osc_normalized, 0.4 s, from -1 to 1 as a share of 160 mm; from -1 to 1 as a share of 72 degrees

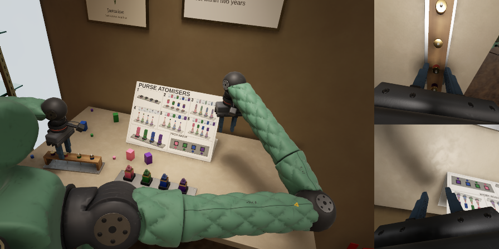R 529 -664 1032, 0 0 -100, 0 100 0, 40. L 564 2 919, 0 0 -100, -92 39 0, 36. Base. Camera -342 -317 1638, 82 -17 -54, -16 -99 6

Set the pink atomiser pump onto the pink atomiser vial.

[0.000, 0.000, 0.000, 0.000, 0.000, 0.000, 0.27, -0.003, 0.001, -0.012, 0.000, 0.000, 0.000, 0.35, 0.000, 0.000, 0.000]
